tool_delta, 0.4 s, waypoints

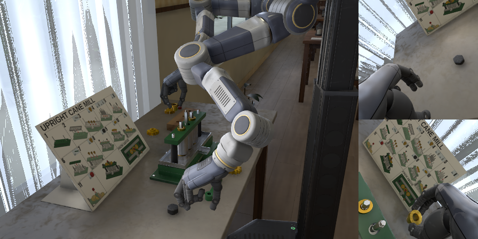R -30 405 1163, 0 100 0, -100 0 -10, 22, tips 15 29 124, 24 66 125, 6 65 125, -10 42 56, -22 42 51. L 34 490 666, 0 100 0, 99 0 -16, 45, tips 14 -17 124, 24 -77 125, 6 -77 125, -10 -41 66, -21 -39 60. Base. Camera 622, -1 37 93, 100 3 0

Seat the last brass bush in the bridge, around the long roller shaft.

R537465464500500489485t502517495i498491498m500491497r500499501l500500501 L500500500500500500501t500500500i500499501m500500500l500500500 B500500500
